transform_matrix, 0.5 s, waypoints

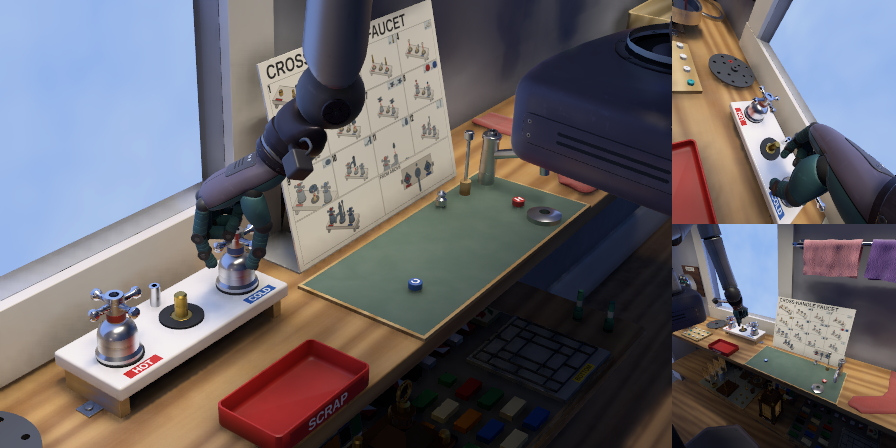R 468 239 136, 2 -1 -100, 72 69 1, 19, tips 15 23 125, 15 71 126, 6 43 74, -10 40 66, -21 39 60. Base. Camera -370 872 734, 64 -61 -47, -69 -73 1
matrix: -0.694 0.719 0.025 0.468 0.719 0.695 -0.015 0.239 -0.028 0.008 -1.000 0.136; gripper: 0.019; thumb: 0.015 0.023 0.125; index: 0.015 0.071 0.126; middle: 0.006 0.043 0.074; ring: -0.010 0.040 0.066; little: -0.021 0.039 0.060
base: 0.000 0.000 0.000

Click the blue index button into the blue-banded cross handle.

matrix: -0.533 0.846 0.010 0.429 0.846 0.533 -0.009 0.047 -0.013 0.003 -1.000 0.078; little: -0.022 0.039 0.059
